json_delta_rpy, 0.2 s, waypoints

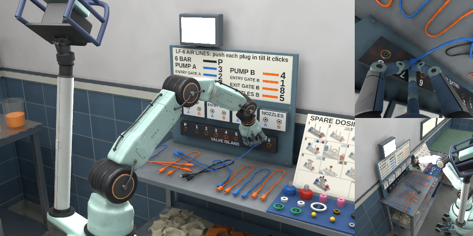R 714 -8 967, 52 17 -84, -31 95 -1, 2, tips 0 -18 141, 1 1 144, -7 0 146. Base. Camera -728 -995 1677, 67 67 -32, 70 -71 -3

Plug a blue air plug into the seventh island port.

{"arm": {"position": {"x": -1.3, "y": -0.9, "z": -1.0}, "rotation": {"roll": 0.4, "pitch": 0.4, "yaw": 0.0}, "grip": 0.30, "thumb": {"thumb_x": 0.0, "thumb_y": 24.8, "thumb_z": -14.1}, "index": {"index_x": -36.9, "index_y": -21.6, "index_z": -44.6}, "middle": {"middle_x": 40.7, "middle_y": -19.7, "middle_z": -46.9}}, "base": {"forward": 0.2, "left": 0.0, "turn_left": 0.0}}
